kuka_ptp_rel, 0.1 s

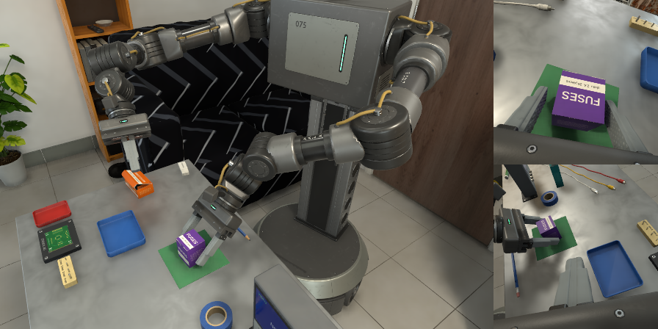R joints 74 37 -64 80 -58 4 -114, 684 -158 163, 36 67 -65, 88 -47 0, 0. L joints 80 12 -106 81 -36 -46 -48, 700 34 29, 75 -14 -65, -19 -98 0, 72. Torso joints 693. Base. Camera 1022 450 624, -64 -51 -58, -63 78 0

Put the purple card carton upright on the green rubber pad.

L: PTP_REL {A1 0.81, A2 0.53, A3 1.16, A4 1.96, A5 -2.70, A6 -0.63, A7 1.78}
